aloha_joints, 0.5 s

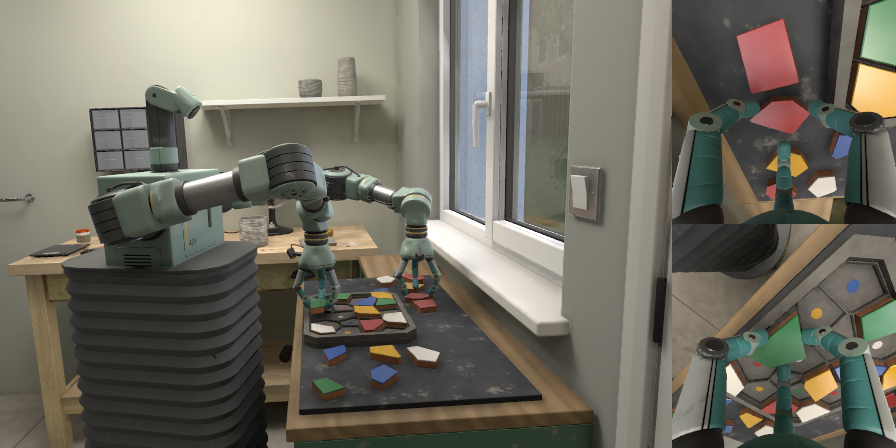R joints 105 0 -111 106 -103 79 -134, 383 70 67, 0 0 -100, 84 55 0, 44, tips 0 -29 147, 26 15 146, -27 15 146. L joints 94 30 -108 64 -108 93 -138, 621 253 50, 0 0 -100, -79 -61 0, 63, tips 0 40 147, 34 -20 147, -34 -20 147. Torso joints 332. Base. Camera 677 -1081 456, -20 97 -16, 98 20 -4
[1.649, 0.523, -1.877, 1.124, -1.878, 1.623, -2.402, 0.44, 0.000, 0.040, 0.147, 0.034, -0.020, 0.147, -0.034, -0.020, 0.147, 1.835, 0.003, -1.932, 1.847, -1.793, 1.373, -2.345, 0.31, 0.000, -0.029, 0.147, 0.026, 0.015, 0.146, -0.027, 0.015, 0.146, 0.332, 0.000, 0.000, 0.000]

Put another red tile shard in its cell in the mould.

[1.620, 0.524, -1.873, 1.126, -1.886, 1.588, -2.382, 0.44, 0.000, 0.040, 0.147, 0.034, -0.020, 0.147, -0.034, -0.020, 0.147, 1.815, -0.002, -1.948, 1.842, -1.809, 1.359, -2.345, 0.21, 0.000, -0.018, 0.143, 0.014, 0.007, 0.142, -0.014, 0.006, 0.141, 0.332, 0.000, 0.000, 0.000]
